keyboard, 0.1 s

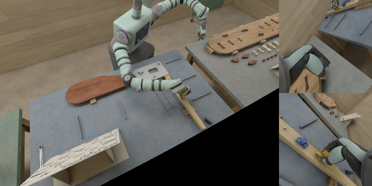R 279 786 461, 0 100 0, 94 0 35, 16, tips 13 31 104, 18 51 103, 3 67 106. L 497 732 977, 0 100 0, -26 0 97, 0, tips 17 -37 68, 14 -40 105, 5 -36 62. Base. Camera 845, -2 85 52, 100 3 0

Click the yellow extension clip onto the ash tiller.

R> d1 r2 x16 index -1 -2 0
